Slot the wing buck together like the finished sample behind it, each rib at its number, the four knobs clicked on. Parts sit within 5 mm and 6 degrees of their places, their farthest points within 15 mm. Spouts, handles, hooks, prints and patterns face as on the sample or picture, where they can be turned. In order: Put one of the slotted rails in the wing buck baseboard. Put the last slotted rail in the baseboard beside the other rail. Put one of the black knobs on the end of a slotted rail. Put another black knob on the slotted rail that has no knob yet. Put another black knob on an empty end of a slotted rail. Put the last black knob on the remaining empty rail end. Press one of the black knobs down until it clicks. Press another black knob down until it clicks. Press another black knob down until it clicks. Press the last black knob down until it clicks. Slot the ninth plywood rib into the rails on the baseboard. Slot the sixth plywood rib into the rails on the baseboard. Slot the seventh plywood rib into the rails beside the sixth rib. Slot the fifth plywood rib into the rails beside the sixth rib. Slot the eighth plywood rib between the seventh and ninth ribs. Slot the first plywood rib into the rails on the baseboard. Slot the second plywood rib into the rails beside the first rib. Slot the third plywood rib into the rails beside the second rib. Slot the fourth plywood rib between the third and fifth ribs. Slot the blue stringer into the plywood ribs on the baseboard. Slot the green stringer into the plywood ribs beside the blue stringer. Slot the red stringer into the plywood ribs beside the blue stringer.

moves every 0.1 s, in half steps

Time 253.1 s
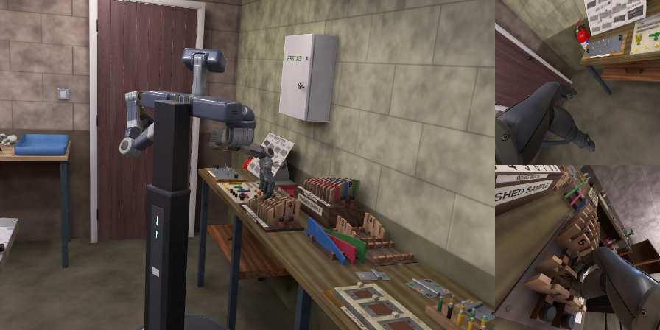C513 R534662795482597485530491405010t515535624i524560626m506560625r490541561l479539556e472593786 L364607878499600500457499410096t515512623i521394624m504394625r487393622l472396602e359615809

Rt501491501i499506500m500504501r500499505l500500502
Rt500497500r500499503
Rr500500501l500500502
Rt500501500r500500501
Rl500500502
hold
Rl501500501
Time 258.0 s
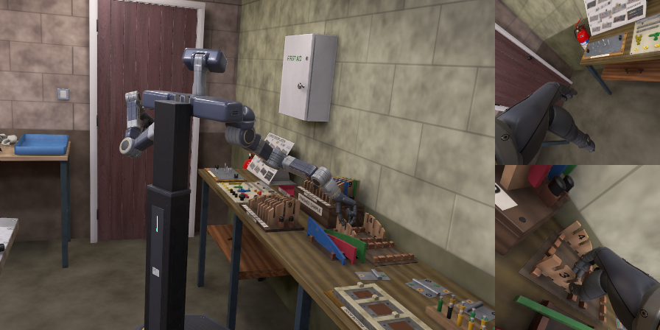C513 R620661714515596477594493533018t515531625i523563625m507563626r490540566l479539559e539607771 L364607878499600500457499410096t515512623i521394624m504394625r487393622l472396602e359615809

hold
hold
Rt500505500i500496500m500495500
Ri500495500m500494500
Rt500506500i500495500m500494500
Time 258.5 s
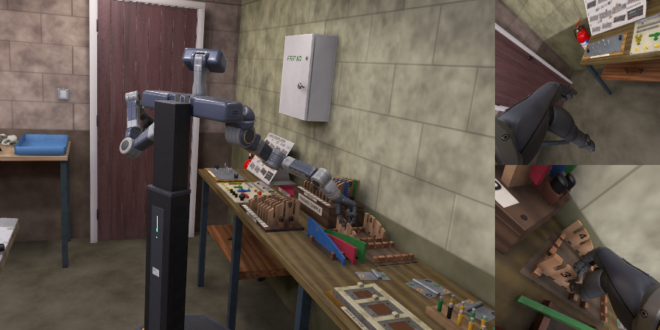C513 R620662714515596477594493533011t515534625i523560626m507559626r490540566l479539559e538608771 L364607878499600500457499410096t515512623i521394624m504394625r487393622l472396602e359615809

Rt500505500i500495500m500494500
Rt500505500i500495500m500494500
Rt500500499i500494500m500499499
Ri500494500
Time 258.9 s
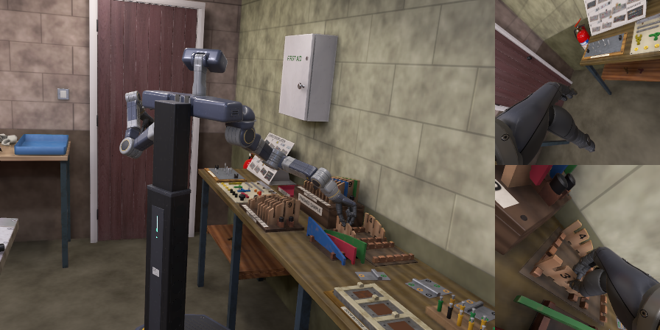C513 R620661714515596477594493533004t515536625i524555626m507555627r490540566l479539559e538607771 L364607878499600500457499410096t515512623i521394624m504394625r487393622l472396602e359615809

Rt500509497i500497498m499495497r500500499
Rt501516495i499496497m499492497r500500497l500500498
Rt502521493i498494496m499491496
Rt501516495i498494497m500492497r500500497l501500497
